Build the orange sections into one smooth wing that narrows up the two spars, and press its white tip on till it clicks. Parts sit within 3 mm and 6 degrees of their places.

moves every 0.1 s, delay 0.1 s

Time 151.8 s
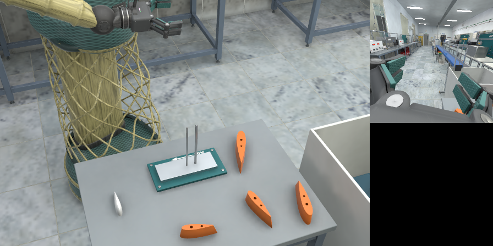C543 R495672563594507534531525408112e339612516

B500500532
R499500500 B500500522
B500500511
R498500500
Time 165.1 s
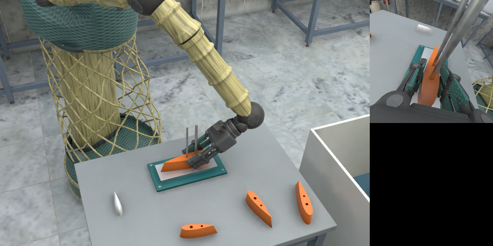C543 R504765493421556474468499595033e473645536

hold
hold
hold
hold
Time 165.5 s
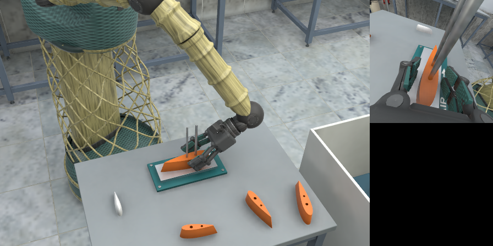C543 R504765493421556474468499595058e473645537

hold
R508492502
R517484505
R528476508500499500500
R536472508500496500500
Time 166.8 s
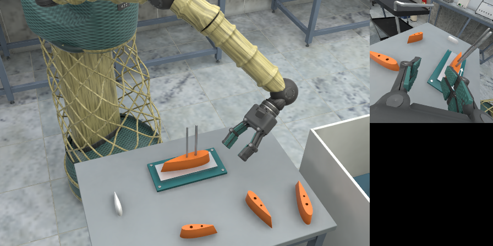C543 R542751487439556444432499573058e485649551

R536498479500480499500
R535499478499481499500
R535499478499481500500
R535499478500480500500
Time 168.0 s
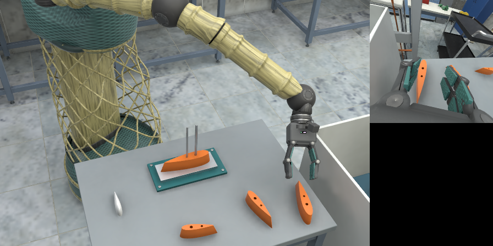C543 R586752461499557418400499500058e488666550

R502513494500494499500
hold
hold
hold
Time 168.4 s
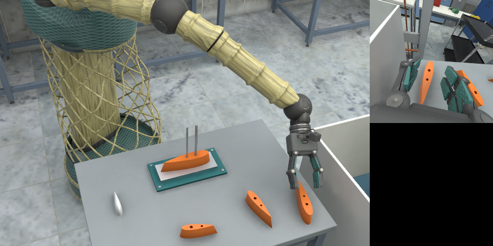C543 R588756458505557418400500493058e487667549

hold
hold
R500500500
R500501500
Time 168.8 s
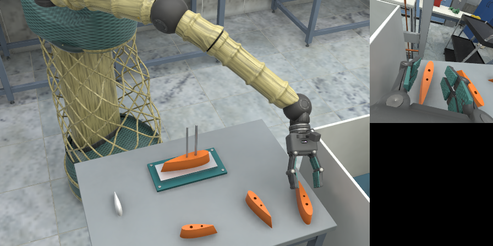C543 R588756458506557418400500493058e487667549

hold
hold
hold
R501507494
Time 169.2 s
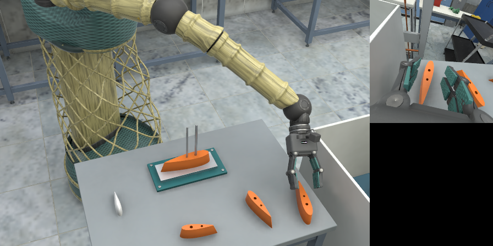C543 R588757458506557418400500493058e487668549

R501517487
R501526483500500501500
R501527482
R500524487
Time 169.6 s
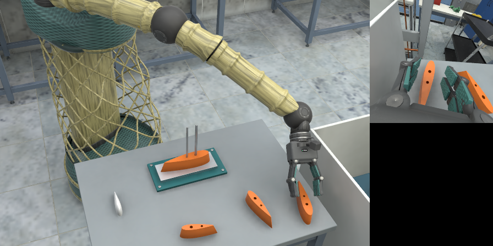C543 R588765453505558418400499493058e487684548

R500518492
R501509497
hold
R500498500
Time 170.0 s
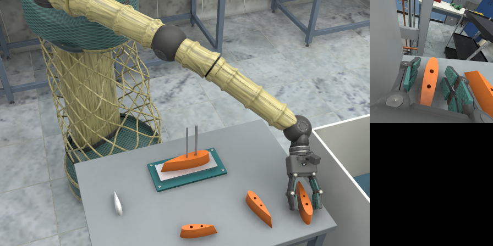C543 R589771450505557418400499493058e487693549

R499500500500500500460
R500500500500500500460
R500500500500500500460
R500499501500500500467
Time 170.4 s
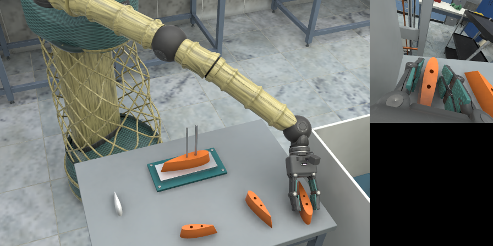C543 R588771450505557418400499493029e487693549

hold
R500499500
hold
hold
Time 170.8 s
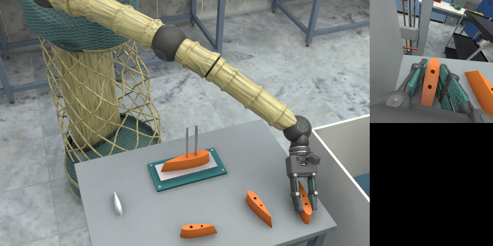C543 R588771450505557418400499493030e487693549

hold
hold
hold
R501498501
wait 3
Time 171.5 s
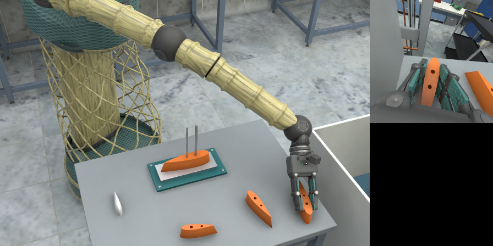C543 R589771450505557418400499493030e487693549

R499489500
R499477501500499500500
R496469503500496500500
R491470506500493500500e486435483
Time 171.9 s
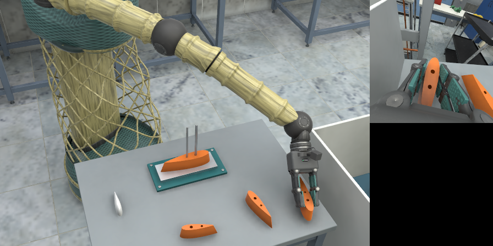C543 R588763450507557418400499490030e486680547

R488470507501490500500
R484469511501486500500
R480467514501483500500
R478466516501482500500
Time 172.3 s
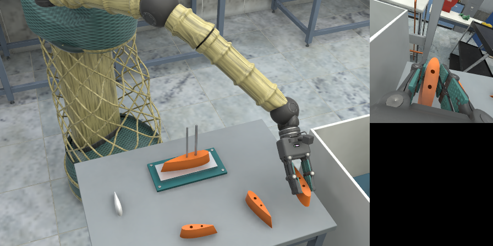C543 R581750455524557421404499471030e478649541

R477468515501482501500
R477470514501481501500
R476471514501481501500
R476471515501481500500
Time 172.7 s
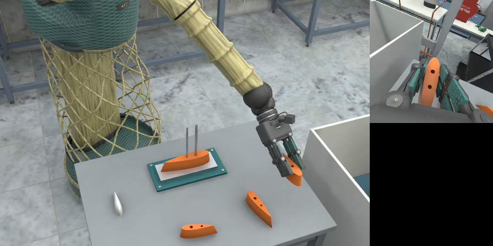C543 R571737461544557431416499446030e464624538

R476473515501481500500
R475475515500481500500
R475477515500481500500
R474478515500481500500
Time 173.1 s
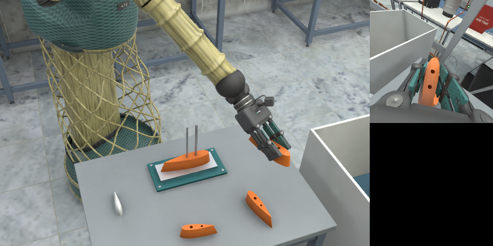C543 R560726468561557445434499425030e441612527

R473480516501480501500
R471482515501480501500
R470484514500481500500
R469487515500481500500
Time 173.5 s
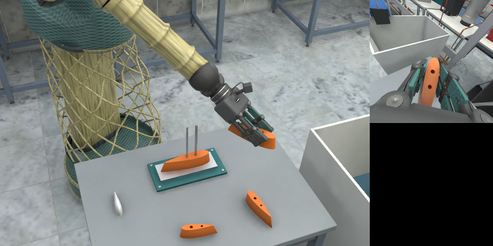C543 R548718475573558465457499410030e415609516

R468490515500481500500
R466493515500480500500
R465495515500480500500
R464497516501481500500
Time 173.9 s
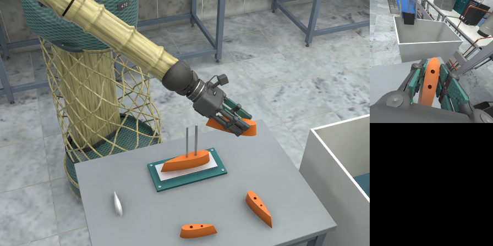C543 R534715482580558486484499401030e390614507

R463499516501481501500
R463500516500481501500
R463500516500480500500
R463500516500481500500e457520494
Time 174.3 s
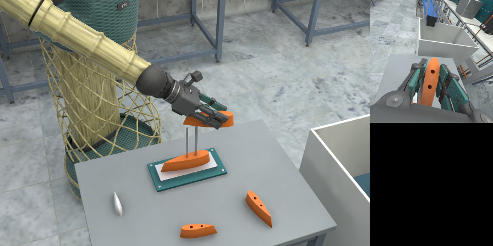C543 R518715489581558509512499401030e370619504

R465501513500482500500
R474506509500485501500
R486509504500489501500
R495507501500494501500
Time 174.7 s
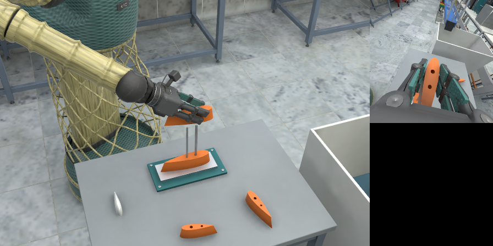C543 R507716493577558526533499406030e360626502

R499503500
hold
hold
R500503503501500499500
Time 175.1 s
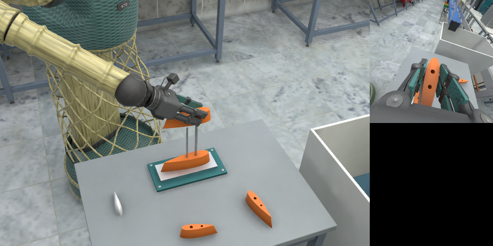C543 R506717493576559528535499406030e360627502

R500507505
R500510504501500499500
R500511502
R500512501
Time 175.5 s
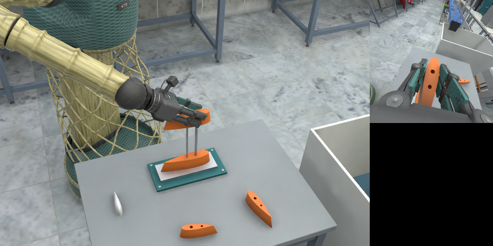C543 R506721495577557529535500406030e359631500

R499511501
R499506500
R500501500
hold
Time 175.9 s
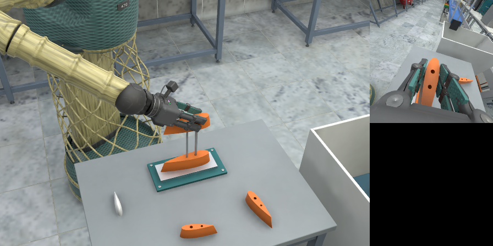C543 R506724494577557529535500406030e359633499

hold
R500508501
R500519501
R500531500
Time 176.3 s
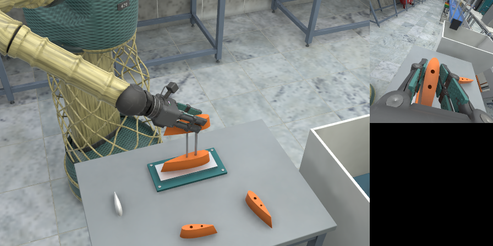C543 R506728495577557529535500406030e360635498

R500536500
R500540501
R500539501
R500535501
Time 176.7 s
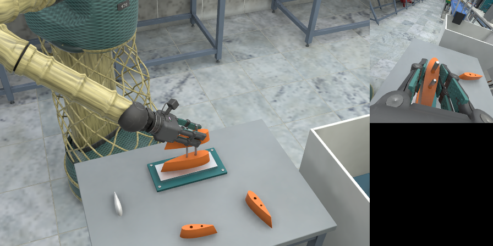C543 R506745495577557529535500406030e363646495

R500528500e500526494
R499521501e499520496
R499515501e502514497
R500508501e501505499
